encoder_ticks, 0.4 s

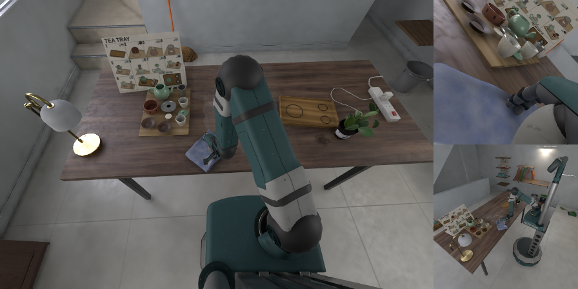R joints -26 52 130 -44 0, 460 209 26, 9 5 -99, 90 42 10, 96, tips 16 -11 122, 21 106 124, 4 106 125. Torso joints 663. Base. Head 0 60. Camera 6 173 848, 50 0 -87, 0 -100 0
1757,2636,3526,1544,2053,96,16,-11,122,21,106,124,4,106,125,663,0,0,2048,2049,2730

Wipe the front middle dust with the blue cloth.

1913,2639,3580,1482,2047,96,14,-5,123,21,106,124,4,106,125,662,0,0,2048,2050,2730
